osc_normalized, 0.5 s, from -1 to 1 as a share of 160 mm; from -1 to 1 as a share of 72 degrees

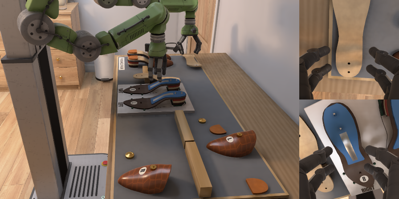R 418 -58 91, 3 -2 -100, -34 -94 1, 56, tips 18 -36 147, 18 36 147, -18 36 147, -18 -36 146. L 645 349 53, 0 -18 -98, -100 -5 1, 67, tips 19 42 146, 18 -41 147, -18 -41 146, -18 41 146. Base. Camera 281 -1136 565, 8 87 -48, 100 -9 1

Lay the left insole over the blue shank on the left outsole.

[-0.306, 0.573, -0.097, -0.004, -0.003, 0.220, 0.11, 0.000, 0.000, 0.000, 0.000, 0.000, 0.000, 0.000, 0.000, 0.000, 0.000, 0.000, 0.000, 0.006, 0.012, 0.000, 0.003, 0.002, 0.006, -0.06, 0.000, 0.000, 0.000, 0.000, 0.000, 0.000, 0.000, 0.000, 0.000, 0.000, 0.000, 0.000, 0.000, 0.000, 0.000]
